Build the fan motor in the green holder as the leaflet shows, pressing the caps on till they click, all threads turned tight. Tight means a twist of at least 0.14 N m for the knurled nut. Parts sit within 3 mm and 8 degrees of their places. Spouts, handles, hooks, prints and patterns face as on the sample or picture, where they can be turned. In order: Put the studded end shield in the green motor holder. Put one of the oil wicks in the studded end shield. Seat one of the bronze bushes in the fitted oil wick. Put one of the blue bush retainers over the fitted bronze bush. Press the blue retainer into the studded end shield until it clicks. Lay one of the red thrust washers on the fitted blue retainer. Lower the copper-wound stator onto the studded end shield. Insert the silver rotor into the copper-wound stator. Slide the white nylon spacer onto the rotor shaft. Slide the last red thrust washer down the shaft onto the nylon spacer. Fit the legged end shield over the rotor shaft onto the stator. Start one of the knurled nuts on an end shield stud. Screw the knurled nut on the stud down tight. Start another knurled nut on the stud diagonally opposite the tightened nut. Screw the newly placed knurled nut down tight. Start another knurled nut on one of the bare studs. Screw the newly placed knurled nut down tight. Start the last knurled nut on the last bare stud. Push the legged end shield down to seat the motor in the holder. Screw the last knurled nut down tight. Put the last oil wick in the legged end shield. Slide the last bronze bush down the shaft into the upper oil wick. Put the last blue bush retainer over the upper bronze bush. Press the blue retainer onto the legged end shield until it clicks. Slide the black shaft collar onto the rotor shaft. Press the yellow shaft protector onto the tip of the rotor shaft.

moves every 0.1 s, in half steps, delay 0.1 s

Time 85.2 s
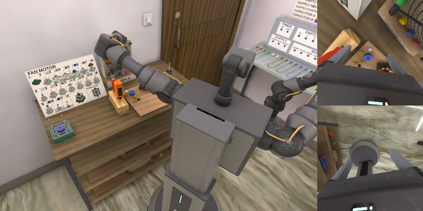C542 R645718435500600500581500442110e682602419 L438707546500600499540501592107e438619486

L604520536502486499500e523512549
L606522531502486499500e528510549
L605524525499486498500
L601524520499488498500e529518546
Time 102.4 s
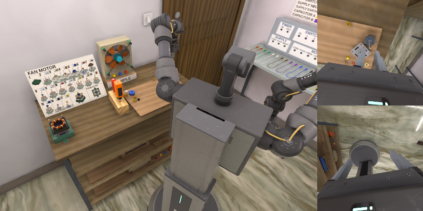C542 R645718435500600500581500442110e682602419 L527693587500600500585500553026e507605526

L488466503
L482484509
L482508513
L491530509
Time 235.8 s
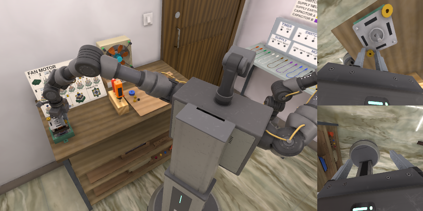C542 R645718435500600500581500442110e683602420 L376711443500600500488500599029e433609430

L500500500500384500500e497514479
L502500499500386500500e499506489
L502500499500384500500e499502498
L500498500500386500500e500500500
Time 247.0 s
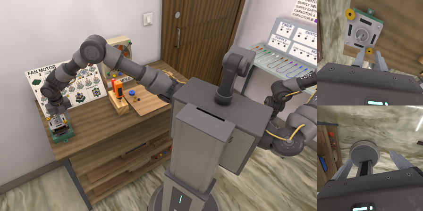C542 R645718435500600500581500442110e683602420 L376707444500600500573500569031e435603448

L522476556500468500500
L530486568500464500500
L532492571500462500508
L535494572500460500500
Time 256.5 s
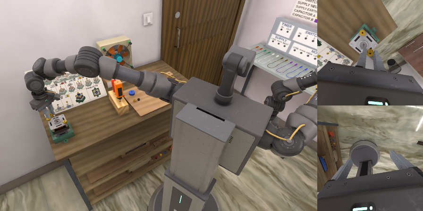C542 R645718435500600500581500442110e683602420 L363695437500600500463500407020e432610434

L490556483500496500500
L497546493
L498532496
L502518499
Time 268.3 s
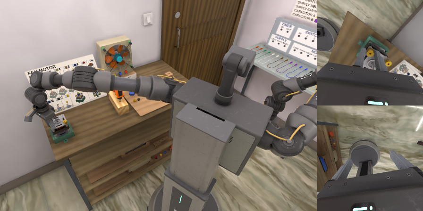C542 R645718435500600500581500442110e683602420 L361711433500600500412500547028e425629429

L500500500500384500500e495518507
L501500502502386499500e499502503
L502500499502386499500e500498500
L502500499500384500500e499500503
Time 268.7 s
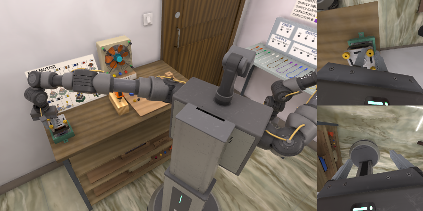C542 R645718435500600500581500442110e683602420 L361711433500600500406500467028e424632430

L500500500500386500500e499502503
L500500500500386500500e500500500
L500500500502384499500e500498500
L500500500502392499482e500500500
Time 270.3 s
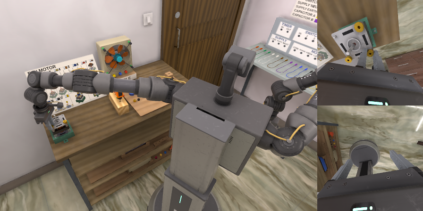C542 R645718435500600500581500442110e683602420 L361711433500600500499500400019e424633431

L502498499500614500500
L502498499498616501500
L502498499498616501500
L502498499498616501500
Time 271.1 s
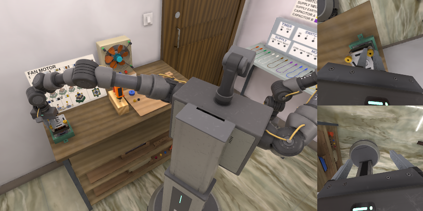C542 R645718435500600500581500442110e683602420 L361711433500600500402500517019e427621431

L500496500498616501500
L500496500498616501500
L502496499500616500500
L502496499500616500500
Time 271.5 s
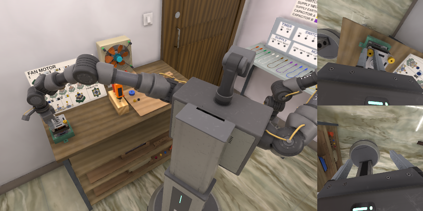C542 R645718435500600500581500442110e683602420 L361711433500600500439500579019e428619433

L502496499500614500500
L502496499500616500500e501496506
L502496499498616501500e500500500
L500496500498616501500
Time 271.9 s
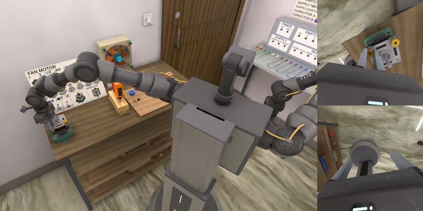C542 R645718435500600500581500442110e683602420 L361711433500600500527500596019e429617435

L500496500500614500500e500500500
L500496500500614500500
L502496499500616500500e501498497
L502496499500608500510
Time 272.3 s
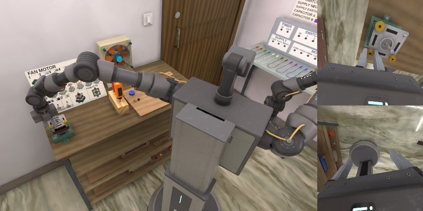C542 R645718435500600500581500442110e683602420 L361711433500600500589500545019e428617436

L502496499500568500500
L502496499500526500500
hold
L500502500500492500500
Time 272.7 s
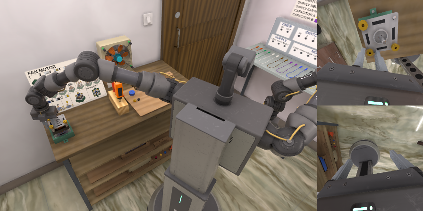C542 R645718435500600500581500442110e683602420 L361710433500600500599500516029e429617436

L500502500500454500500
L500500500500412500500
L500498500500388500500e499512479
L500500500500384500500
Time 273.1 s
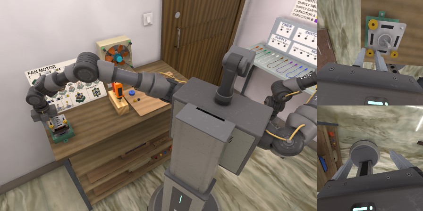C542 R645718435500600500581500442110e683602420 L361710433500600500578500563029e428618434

L500500500500386500500
L500500500500386500500
L501500502500386500500
L500500500500384500500
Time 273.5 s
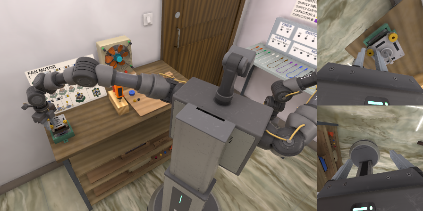C542 R645718435500600500581500442110e683602420 L361710433500600500517500599029e428621431

L500500500500386500500
L502500499500386500500
L502500499500386500500
L499500498500386500500
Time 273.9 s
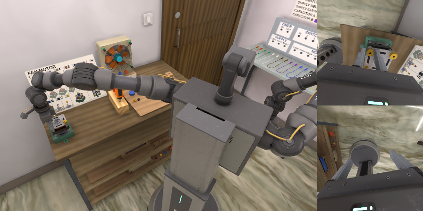C542 R645718435500600500581500442110e683602420 L361710433500600500431500572029e426627429

L500500500502386499500
L500500500502384499500
L502500499500384500500e495516504
L503502501499388498500e499504503
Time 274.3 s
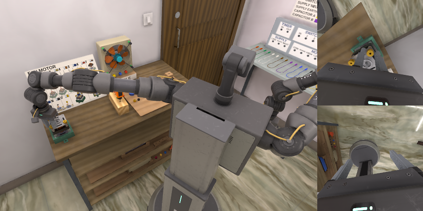C542 R645718435500600500581500442110e683602420 L361710433500600501400500508029e425632429

L502500499500386500500e499500503
L500498500500386500500e499500503
L500500500500386500500e500500500
L500500500502384499500e500500500
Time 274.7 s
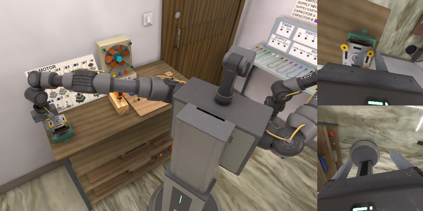C542 R645718435500600500581500442110e683602420 L362710433500600500426500432029e424632430

L500500500502386499500e500502500
L500498500500392500481e500500500
L500500500500428500500
L500500500500468500500
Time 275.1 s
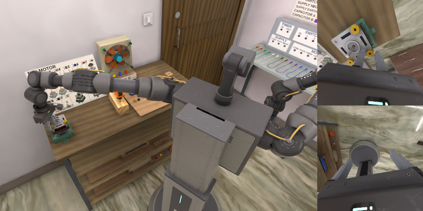C542 R645718435500600500581500442110e683602420 L361710433500600500495500400029e424632430

hold
hold
hold
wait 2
L500500500500546500500
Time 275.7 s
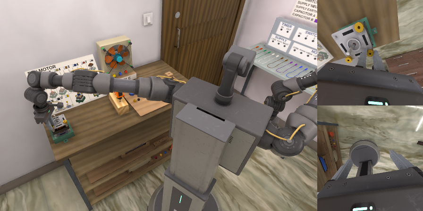C542 R645718435500600500581500442110e683602420 L361711433500600500502500400019e424633430

L500500500500592500500
L500500500500616500500
L500500500500616500500
L500500500498614501500
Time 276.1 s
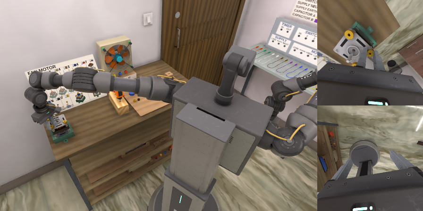C542 R645718435500600500581500442110e683602420 L361711433500600500443500418019e425628429

L500500500498616501500
L500500500498616501500
L501500502500614500500
L501500502500616500500e509470514
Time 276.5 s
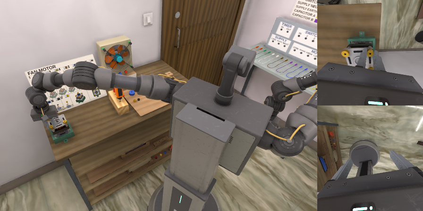C542 R645718435500600500581500442110e683602420 L361711433500600500403500476019e427624430

L501500502500618500500
L501500502498616501500
L501500502498614501500
L503500501500614500500
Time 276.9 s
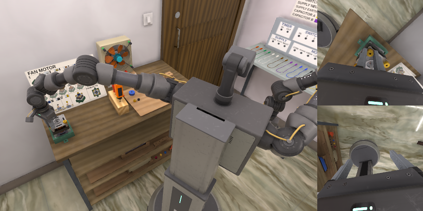C542 R645718435500600500581500442110e683602420 L361711433500600500417500556019e428619433

L503500501500616500500
L503500501500616500500e501496506
L503500501500616500500e498502501
L503500501500614500500e499502498
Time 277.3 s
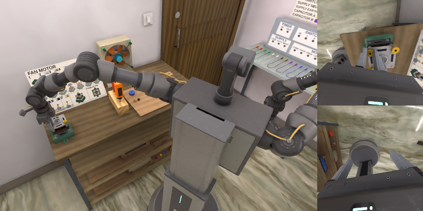C542 R645718435500600500581500442110e683602420 L361711433500600500486500599019e429617435

L502500499498614501500e500500500
L500500500498616501500e500502500
L500500500500614500500
L500500500500614500500e498502501
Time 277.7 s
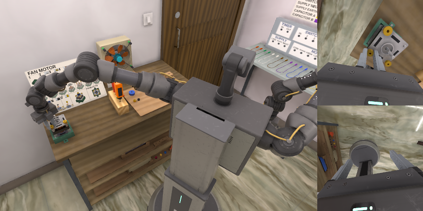C542 R645718435500600500581500442110e683602420 L361711433500600500563500577019e429617435

L500500500500608500510e499500498
L500500500500570500500
L500500500500528500500
hold
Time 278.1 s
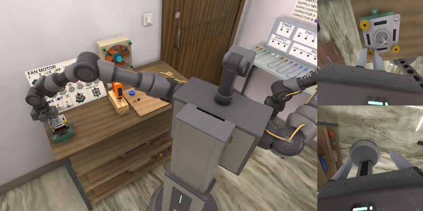C542 R645718435500600500581500442110e683602420 L361711433500600500598500518021e428617435

L500498500500492500500
L500498500500454500500
L500500500500412500500
L500500500500390500500
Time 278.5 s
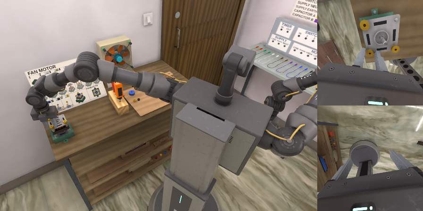C542 R645718435500600500581500442110e683602420 L361711433500600500593500536029e428617434

L500500500500384500500
L500500500500384500500e496520482
L500500500500384500500
L502500499500386500500
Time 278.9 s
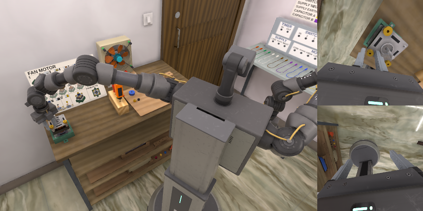C542 R645718435500600500581500442110e683602420 L361711433500600500545500589029e428620432

L499500498500386500500
L500500500500386500500
L500500500502386499500
L502500499500384500500
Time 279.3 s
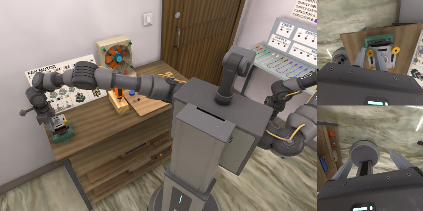C542 R645718435500600500581500442110e683602420 L361711433499600500456500590029e426626429

L502500499499386498500
L500500500501384497500
L501500502502386499500
L501500502500386500500e496514502
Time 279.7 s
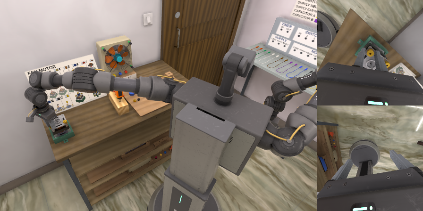C542 R645718435500600500581500442110e683602420 L361711433500600501404500528029e424632430

L502500499500386500500e500500500
L502500499500386500500e501494502
L502500499500386500500e499500503
L500498500500384500500e499500503
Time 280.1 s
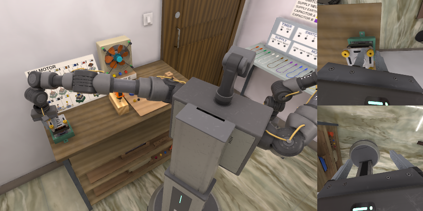C542 R645718435500600500581500442110e683602420 L362711433500600500414500449029e424632430

L498500501502384499500e499502503
L500500500502386499500e500500500
L500500500500392500481e501498497
L502500499500430500500
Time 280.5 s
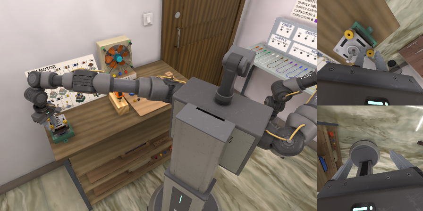C542 R645718435500600500581500442110e683602420 L361711433500600500479500402029e424632430

L499500498500468500500
hold
L500500500
hold
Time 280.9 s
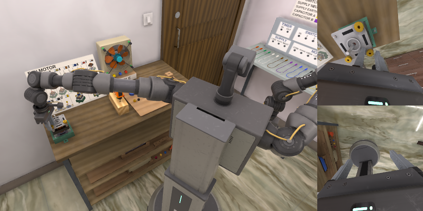C542 R645718435500600500581500442110e683602420 L361711433500600500502500400029e424633430

hold
hold
hold
L502498499500546500500
L502498499500592500500
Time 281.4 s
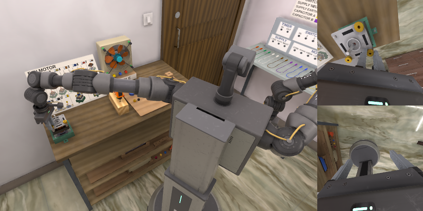C542 R645718435500600500581500442110e683602420 L361711433500600500500500400020e424632430

L502498499500614500500
L502498499500616500500
L500498500498618501500
L500498500498616501500
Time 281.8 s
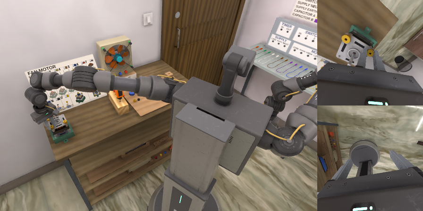C542 R645718435500600500581500442110e683602420 L361711433500600500427500431020e426626429

L500498500498616501500
L500498500498616501500
L500498500498616501500
L500498500500616500500
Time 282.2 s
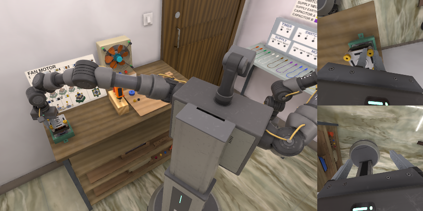C542 R645718435500600500581500442110e683602420 L361711433500600500400500497020e427623431

L500498500500616500500
L500498500500614500500
L500498500498616501500
L500498500499616503500
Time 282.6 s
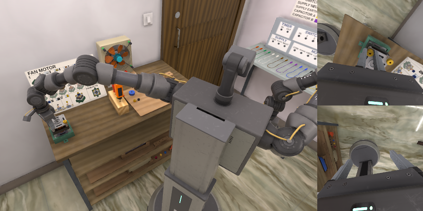C542 R645718435500600500581500442110e683602420 L361711433500600500439500579020e428618434

L500498500500614500500
L500498500500616500500e502498504
L500498500500614500500e503500496
L502498499500616500500
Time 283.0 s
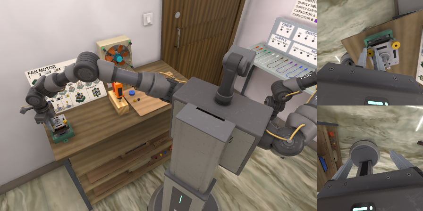C542 R645718435500600500581500442110e683602420 L361711433500600500517500599020e428617435

L500498500500616500500e503498501
L500498500500616500500e500502496
L500498500500616500500e500502496
L502498499500610500510
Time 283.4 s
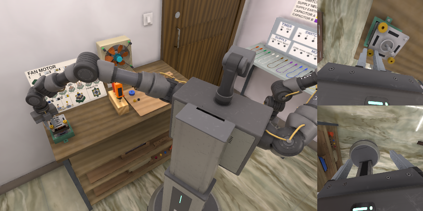C542 R645718435500600500581500442110e683602420 L361711433500600500584500554020e428617435

L502498499500570500509
hold
hold
L500498500501492502500
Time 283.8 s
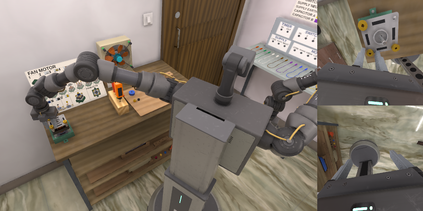C542 R645718435500600500581500442110e683602420 L361711433500600500599500515029e428617436

L500500500501454502500e500502487
L500500500500412500500
L500500500500388500500
L500500500500384500500
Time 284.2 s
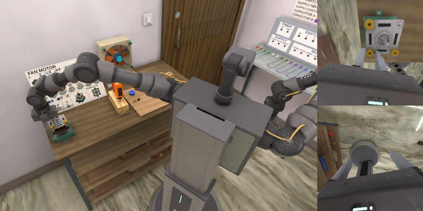C542 R645718435500600500581500442110e683602420 L361711433500600500584500554029e428618433

L500500500500386500500
L500500500500386500500
L500500500500386500500
L500500500502384499500
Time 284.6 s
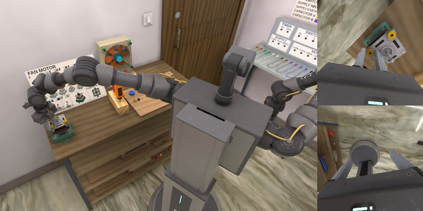C542 R645718435500600500581500442110e683602420 L361711433499600500518500598029e427622430

L500500500502384499500
L499500498500384500500
L502500499499386498500e489536501
L500500500500388500500
